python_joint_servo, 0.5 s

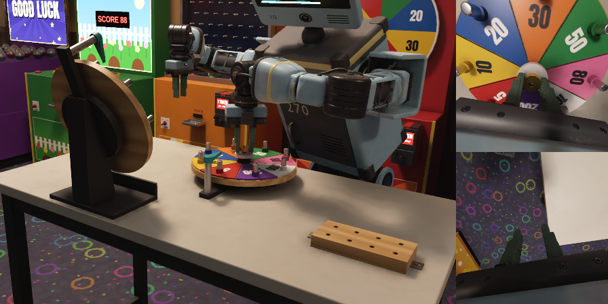R joints 146 99 -93 131 -77 110 -74, 302 -445 1005, 0 0 -100, 94 33 0, 34. L joints 121 18 -87 110 93 -93 146, 414 19 930, 0 0 -100, -81 58 0, 27. Torso joints 381. Base. Camera 1312 956 1304, -64 -71 -29, -75 66 3
right.servo_j([2.546, 1.723, -1.622, 2.293, -1.341, 1.923, -1.294])
right.gripper.move(0.034)
left.servo_j([2.106, 0.316, -1.521, 1.921, 1.616, -1.615, 2.554])
left.gripper.move(0.027)
torso.move(0.381)
base.move(0.000, 0.000, 0.000)

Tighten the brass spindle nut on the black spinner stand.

left.servo_j([2.090, 0.316, -1.505, 1.920, 1.607, -1.629, 1.469])
left.gripper.move(0.000)
